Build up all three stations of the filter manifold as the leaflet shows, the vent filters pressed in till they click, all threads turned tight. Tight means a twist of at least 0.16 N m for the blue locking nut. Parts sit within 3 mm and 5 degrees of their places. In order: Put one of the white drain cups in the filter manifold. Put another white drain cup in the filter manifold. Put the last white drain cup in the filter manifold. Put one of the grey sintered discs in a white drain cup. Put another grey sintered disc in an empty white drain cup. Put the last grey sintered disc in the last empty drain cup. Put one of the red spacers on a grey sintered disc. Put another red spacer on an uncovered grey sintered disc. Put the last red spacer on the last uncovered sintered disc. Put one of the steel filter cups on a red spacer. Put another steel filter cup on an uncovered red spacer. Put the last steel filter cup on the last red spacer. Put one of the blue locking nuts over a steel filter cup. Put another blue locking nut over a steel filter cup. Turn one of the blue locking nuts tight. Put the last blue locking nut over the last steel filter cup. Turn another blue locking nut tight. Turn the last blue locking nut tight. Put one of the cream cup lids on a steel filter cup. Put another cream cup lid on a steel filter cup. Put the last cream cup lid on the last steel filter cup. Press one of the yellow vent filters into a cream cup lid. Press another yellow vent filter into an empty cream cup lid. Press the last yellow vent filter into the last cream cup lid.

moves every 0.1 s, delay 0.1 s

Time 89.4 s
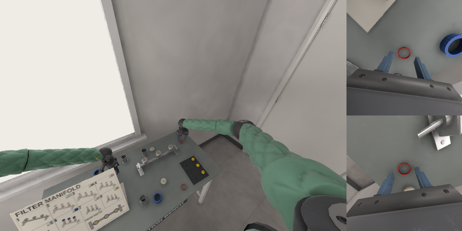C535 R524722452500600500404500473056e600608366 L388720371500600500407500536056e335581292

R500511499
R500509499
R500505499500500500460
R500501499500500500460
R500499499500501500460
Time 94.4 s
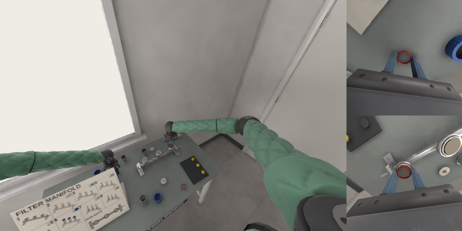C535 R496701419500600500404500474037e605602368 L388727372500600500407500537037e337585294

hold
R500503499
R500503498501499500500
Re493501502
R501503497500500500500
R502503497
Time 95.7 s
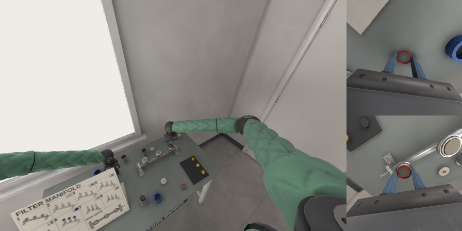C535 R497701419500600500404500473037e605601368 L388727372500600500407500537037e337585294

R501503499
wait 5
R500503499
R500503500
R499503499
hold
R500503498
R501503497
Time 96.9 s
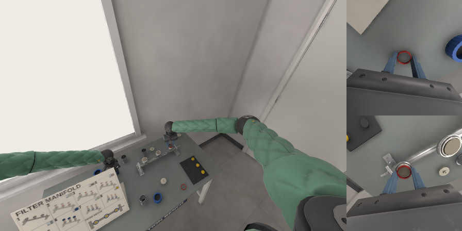C535 R496701419500600500404500473037e604601369 L388727372500600500407500537037e337585294

hold
R502503497
R503503497
R503503498
R503503499
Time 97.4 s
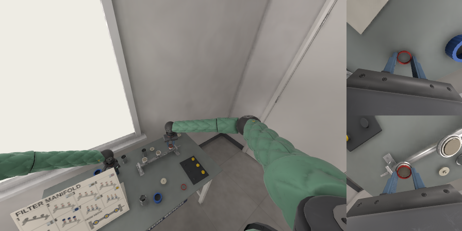C535 R497701418500600500404500473037e605601368 L389727372500600500407500537037e337585294

R502503500
R501503501
hold
R500502500
R501502499
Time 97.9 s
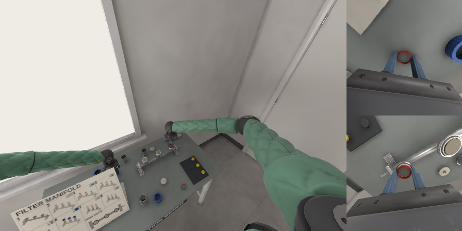C535 R497701419500600500404500473037e605601369 L388727372500600500407500537037e337585294

hold
hold
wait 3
R501496498
R501489497
R501485498
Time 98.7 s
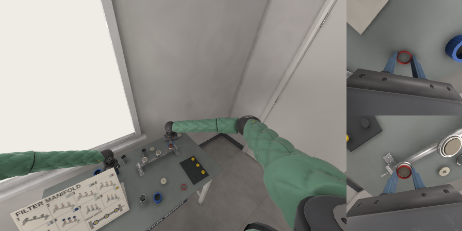C535 R497700418500600500404500473037e606600368 L388727372500600500407500537037e337585294

R501486498
R501491498
hold
hold
hold
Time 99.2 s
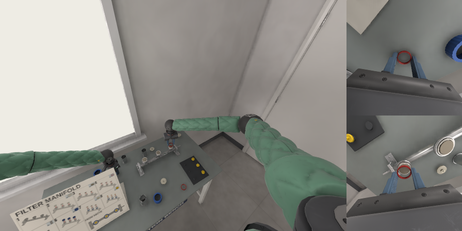C535 R497696417500600500404500473037e607599368 L388727371500600500407500537037e337585294

hold
R500504500
R500509501
R500510500e488506502
R500509499
R500507499
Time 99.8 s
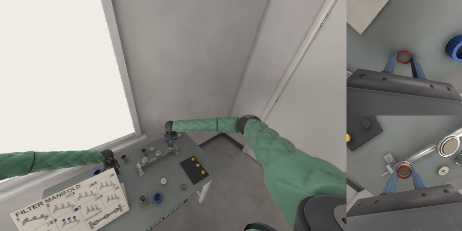C535 R497700418500600500404500473037e605600368 L388727371500600500407500537037e337585294

R501505499
hold
hold
hold
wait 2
R500503499
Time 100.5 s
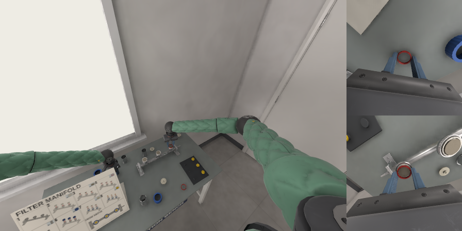C535 R496701418500600500404500473037e605601368 L388727372500600500407500537037e337585294

R500503500
R500503499
hold
R500503498
hold
R501503497
R502503497
R502503498
hold
R502503499
hold
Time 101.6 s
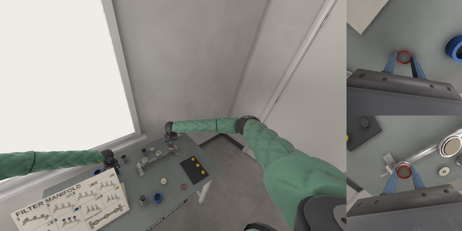C535 R496701418500600500404500473037e605601368 L388727372500600500407500537037e337585294

R502503500
hold
hold
R501503499
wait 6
R500502500
hold
R499502499
R500502498
R501502497
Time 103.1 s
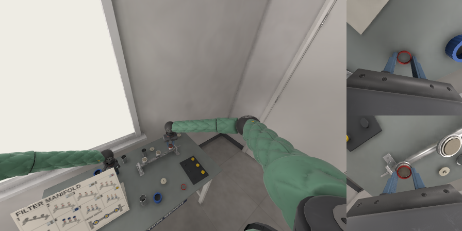C535 R496701418500600500404500473037e604601368 L388727372500600500407500537037e337585294

hold
R502502497
R503502498
hold
R503502500
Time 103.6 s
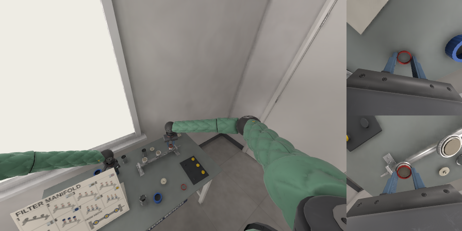C535 R497701418500600500404500473037e605601368 L389727372500600500407500537037e337585294

hold
R501502501
hold
R500502500
R501502499
hold
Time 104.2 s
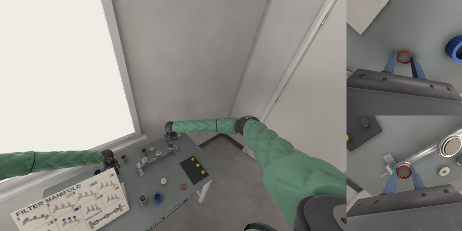C535 R496701419500600500404500473037e605602368 L388727372500600500407500537037e337585294

hold
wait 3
R501496498
R501489497
R501485498
R501487498
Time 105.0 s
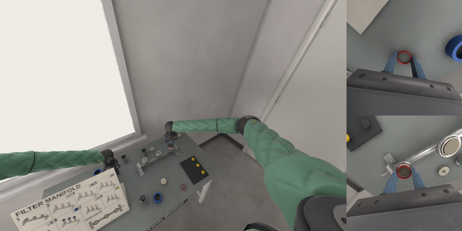C535 R497700418500600500404500473037e606601368 L388727372500600500407500537037e337585294

R501491498e493497504
hold
hold
hold
hold
R500504500
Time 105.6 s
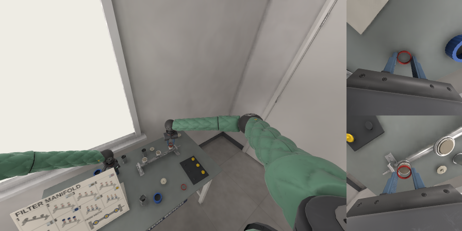C535 R497696418500600500404500473037e607598368 L389727371500600500407500537037e337585294

R500509500
R500510500
R501509500
R501507499
R501505499
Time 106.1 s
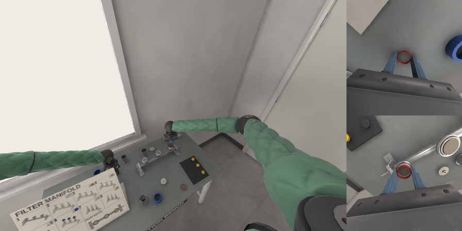C535 R497701418500600500404500473037e605601368 L388727371500600500407500537037e337585294

hold
hold
hold
hold
hold
R500503499
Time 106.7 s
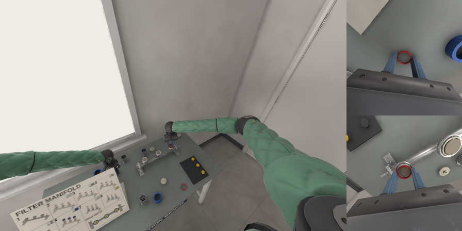C535 R496701419500600500404500473037e605601368 L388727372500600500407500537037e337585294

hold
R500503499
R500503498
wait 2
R501503497
hold
R502503498
hold
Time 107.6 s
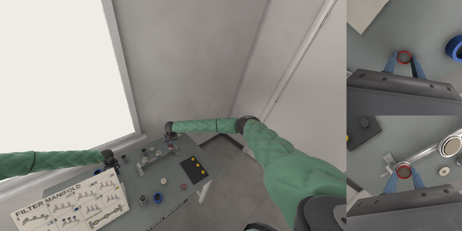C535 R497701418500600500404500473037e605601368 L388727372500600500407500537037e337585294

R502503499
hold
R502503500
R501503500
R501503499
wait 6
R500503499
R500503500
R499503499
hold
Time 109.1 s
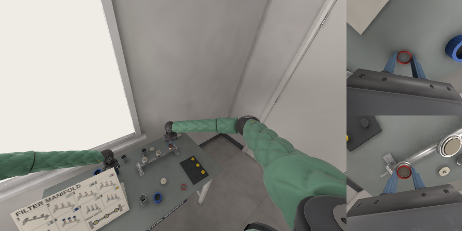C535 R496701419500600500404500473037e604601369 L388727372500600500407500537037e337585294

R500503498
R501503497
hold
R502503497
R503503497
